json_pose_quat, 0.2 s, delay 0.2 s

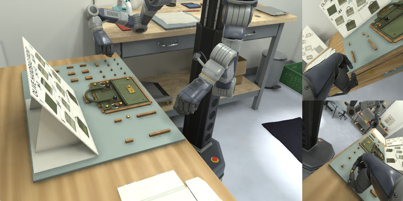R 300 -359 37, 1 3 -100, 11 99 3, 2, tips 18 34 106, 19 57 108, 7 45 63, -10 41 57, -22 41 52. L 417 271 70, -1 1 -100, -97 26 1, 6, tips 18 -31 107, 18 -62 108, 7 -44 74, -9 -40 66, -21 -39 60. Base. Camera 1077 735 640, -60 -58 -55, -72 70 4
{"right": {"position": [0.300, -0.359, 0.037], "rotation": [0.002, 0.053, 0.998, 0.017], "gripper": 0.002, "thumb": [0.018, 0.034, 0.106], "index": [0.019, 0.057, 0.108], "middle": [0.007, 0.045, 0.063], "ring": [-0.010, 0.041, 0.057], "little": [-0.022, 0.041, 0.052]}, "left": {"position": [0.417, 0.271, 0.070], "rotation": [0.002, 0.609, -0.793, -0.005], "gripper": 0.006, "thumb": [0.018, -0.031, 0.107], "index": [0.018, -0.062, 0.108], "middle": [0.007, -0.044, 0.074], "ring": [-0.009, -0.040, 0.066], "little": [-0.021, -0.039, 0.060]}, "base": [0.000, 0.000, 0.000]}

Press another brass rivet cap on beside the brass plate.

{"right": {"position": [0.332, -0.274, 0.042], "rotation": [0.002, 0.156, 0.988, 0.012], "gripper": 0.000, "thumb": [0.020, 0.048, 0.099], "index": [0.021, 0.043, 0.100], "middle": [0.007, 0.045, 0.062], "ring": [-0.010, 0.043, 0.056], "little": [-0.022, 0.042, 0.051]}, "left": {"index": [0.018, -0.061, 0.108], "middle": [0.006, -0.044, 0.073], "ring": [-0.009, -0.040, 0.065], "little": [-0.021, -0.039, 0.059]}}
